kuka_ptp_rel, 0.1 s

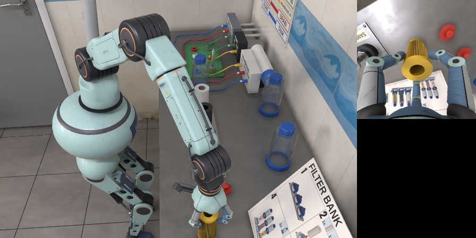R joints 54 46 84 8 47 -100, 325 -474 104, 0 1 -100, 77 64 1, 56, tips 0 -35 146, 32 18 147, -32 19 147. Torso joints 291. Base. Camera 248 -941 931, 1 74 -68, 100 -4 -3

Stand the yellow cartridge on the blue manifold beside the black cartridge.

GRIP(39.0)
SET_thumb({thumb_x 0.0, thumb_y -1.6, thumb_z -0.4})
SET_index({index_x -1.8, index_y -0.8, index_z -0.4})
SET_middle({middle_x 1.5, middle_y -0.8, middle_z -0.5})
